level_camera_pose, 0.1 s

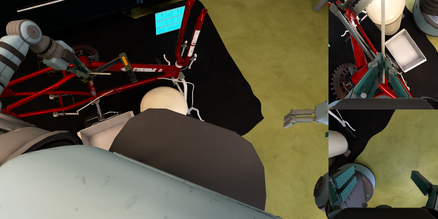R 475 563 197, 0 100 0, 94 0 -35, 120. L -315 566 429, 29 95 13, -18 19 -97, 4. Camera 1192, 0 90 43, 100 0 0
R619641299500600500594500465120 L421642357529595513482519403004

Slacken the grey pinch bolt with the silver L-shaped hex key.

L422642357529595513482519403000
